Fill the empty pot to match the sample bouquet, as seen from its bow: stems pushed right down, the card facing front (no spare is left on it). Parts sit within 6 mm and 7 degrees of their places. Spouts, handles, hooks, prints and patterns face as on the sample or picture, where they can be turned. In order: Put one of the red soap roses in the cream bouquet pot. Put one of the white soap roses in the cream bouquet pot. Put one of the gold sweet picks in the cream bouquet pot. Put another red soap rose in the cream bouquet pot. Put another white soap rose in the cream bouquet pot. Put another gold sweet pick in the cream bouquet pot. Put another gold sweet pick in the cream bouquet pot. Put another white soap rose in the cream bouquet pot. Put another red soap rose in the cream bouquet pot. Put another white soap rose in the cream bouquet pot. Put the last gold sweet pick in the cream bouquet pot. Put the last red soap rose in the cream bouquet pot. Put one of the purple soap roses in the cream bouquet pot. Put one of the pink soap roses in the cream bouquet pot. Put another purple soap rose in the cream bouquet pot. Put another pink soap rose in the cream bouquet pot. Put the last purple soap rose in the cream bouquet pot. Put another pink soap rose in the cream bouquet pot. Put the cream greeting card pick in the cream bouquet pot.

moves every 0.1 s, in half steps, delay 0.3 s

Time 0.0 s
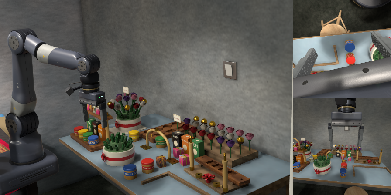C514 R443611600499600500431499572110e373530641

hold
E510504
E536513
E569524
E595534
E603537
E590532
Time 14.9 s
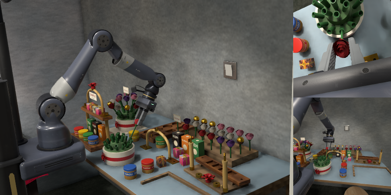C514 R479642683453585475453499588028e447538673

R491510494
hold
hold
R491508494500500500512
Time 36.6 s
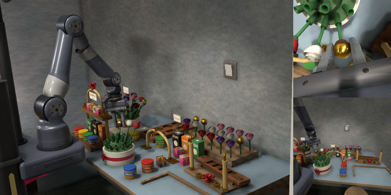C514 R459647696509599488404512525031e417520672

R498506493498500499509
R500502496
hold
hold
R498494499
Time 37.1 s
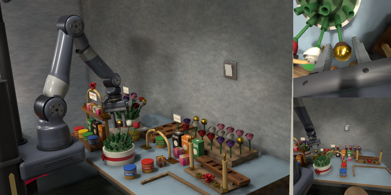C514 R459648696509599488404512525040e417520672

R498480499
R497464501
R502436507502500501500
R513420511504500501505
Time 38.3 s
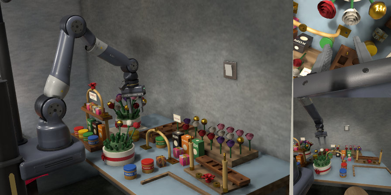C514 R482632700507600495404508526045e420520668

R605530507510500502500
R605530505508500501500
R604528505509500499500
R601528506509502499500
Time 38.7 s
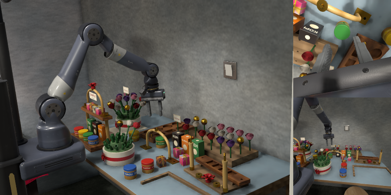C514 R509640702504600504404503527045e442534672

R597526506508502501500
R584524505506500500500
R561516503
R536508501503500499500
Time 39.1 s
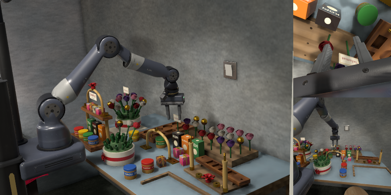C514 R531646703503599510404500528045e458549673

R514502501
hold
hold
hold
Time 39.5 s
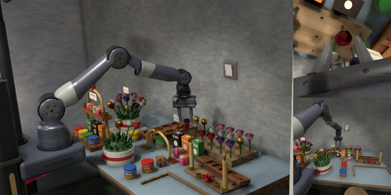C514 R540648704503599512404499528045e464558673

hold
hold
hold
R496498499
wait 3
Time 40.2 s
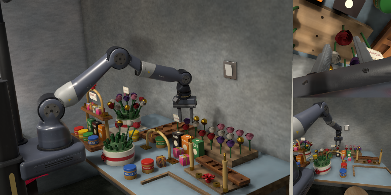C514 R540649704503599512404500528045e464558673

R495518502502500501500
R493536506506500500500
R495542507
R497536503
R497528503
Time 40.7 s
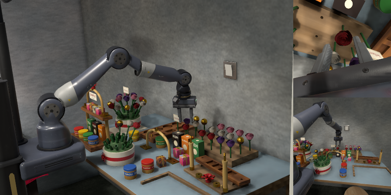C514 R540651704503599513404499528045e465559674

R499514502
R500506500
hold
R498498499
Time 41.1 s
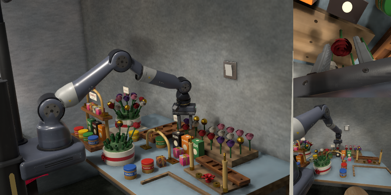C514 R539658705503599514404499528045e466562674

R498498499500500500479
hold
hold
hold
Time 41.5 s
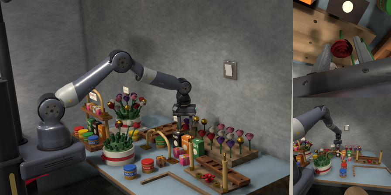C514 R540659706503599514404499528044e467563674

hold
hold
hold
R498482499
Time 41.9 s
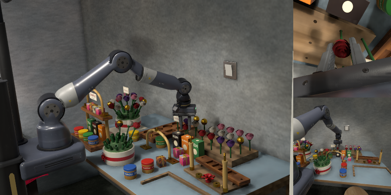C514 R540659706503599514404499528029e467563674

R498462499500500500495
R497434497
R496412494497500501500
R488398487492500503500
R479400477490498504500
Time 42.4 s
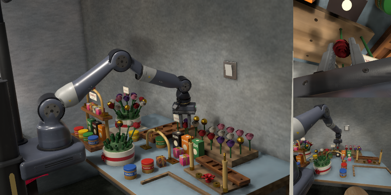C514 R540656706503599514404499528028e466561674

R466406461488496502500
R454420447488496504500
R442432434486496503500
R436448427484496502500
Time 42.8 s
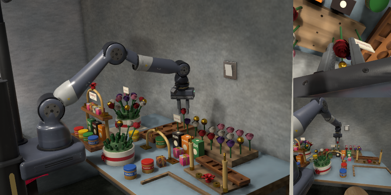C514 R537635703501600510404498527028e460551672

R431460423485496500500
R430474421485496500500
R426482421485496500500
R420486425484494498500
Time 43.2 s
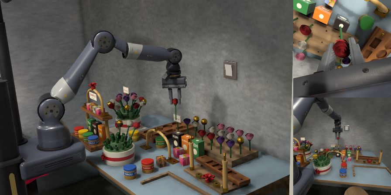C514 R524619687500600498403500524028e445534665

R411490437484494496500
R407496452484494496500
R401504474484492496500
R398512496485492494500
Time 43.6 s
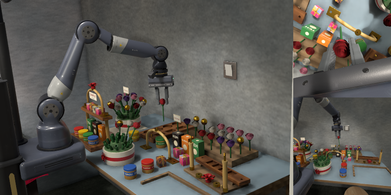C514 R509616673501599488402503521028e433525660

R400518518487492495500
R405522533490492494500
R411526546490492494500
R415528557490492494500
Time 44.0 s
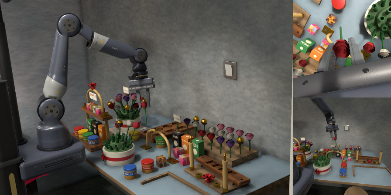C514 R488617667506597477402510515028e415517657

R421530563492492493500
R424530562494492493500
R421530563494492493500
R423532564494492493500
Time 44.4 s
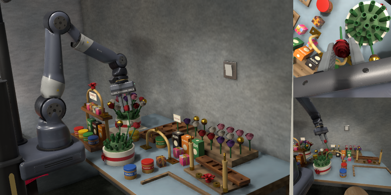C514 R466623678515594468402517506028e404515660

R432536557495494496500
R445540547497494497500
R465536529
R484528513500498500500
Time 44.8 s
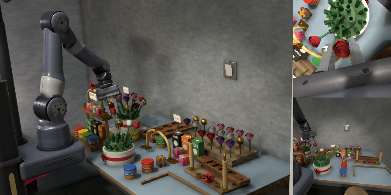C514 R450630692523591464403524499028e402516668

R497516503
hold
hold
hold
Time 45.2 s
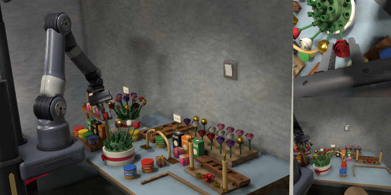C514 R443637697525590464403525496028e404518674

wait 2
R503500499
hold
R503500499
hold
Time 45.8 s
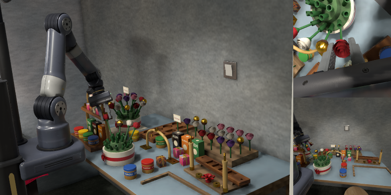C514 R443637697525590464403525496028e404518674

hold
R503502497
R507506494499502502500
R507512492
R506516490
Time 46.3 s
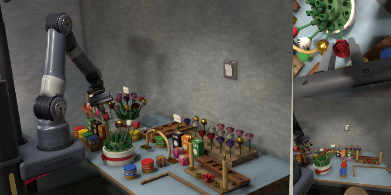C514 R444638697525590464403525496028e404518675

R505518487
R506520485
R508524486
R508526484
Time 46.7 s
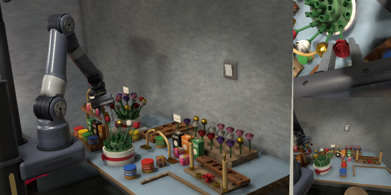C514 R445641696524590463403524497028e406519676

R506522485
R505516487
R504510491
R503508493500500500500
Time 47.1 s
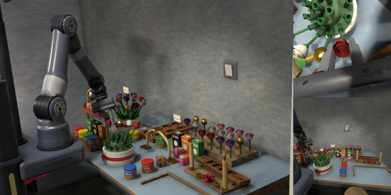C514 R446645693524590463403524497028e408520678

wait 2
R503508493500500500512
R503506493
hold
R501500498
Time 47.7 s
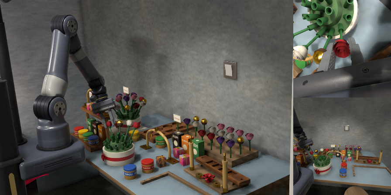C514 R447646693524590464403525497028e409520679

R498496499
R497492501
R496484505
R496470511
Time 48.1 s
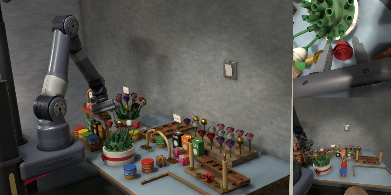C514 R447646692524590464403524497040e410521679

R501448520502504501500
R515434527504508500505
R551450524509512499500
R585472519511518500500
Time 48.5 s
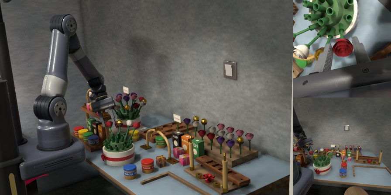C514 R446643694524590464403525497040e407519677

R604486513511522500500
R604490513513524499500
R604490513514526497500
R603490513514526497500
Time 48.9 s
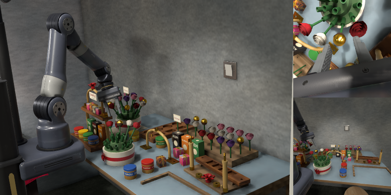C514 R459632700520592467403524510045e411519673

R603490513516526498500
R603490513518528498500
R604490513518530498500
R603492513517530496500
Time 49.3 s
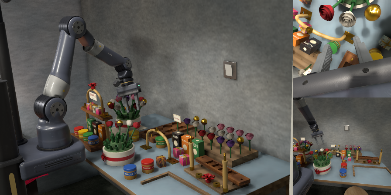C514 R482630703515595474408523531045e423524676

R604492513517530496500
R604492513518528498500
R604496513518528498500
R602502515516528498500
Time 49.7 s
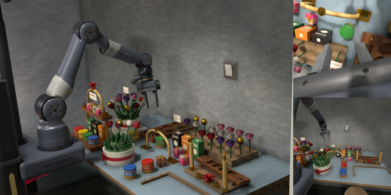C514 R505628706511598483418518554045e437532677

R600512514516528498500
R600522514516526498500
R594538513514524497500
R582554515514522497500
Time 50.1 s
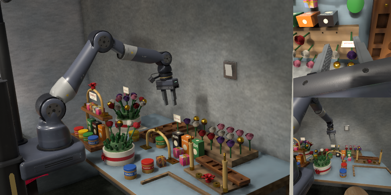C514 R525627709509599493430512570045e448541678

R562566512512520496500
R541568510510516497500
R521552506507510498500
R509534504
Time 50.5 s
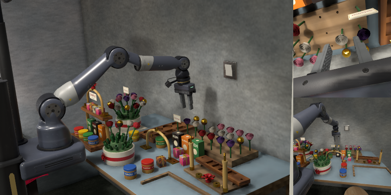C514 R546636712509600502444504583045e464561680

R502514501501502498500
R500502500501502498500
hold
hold
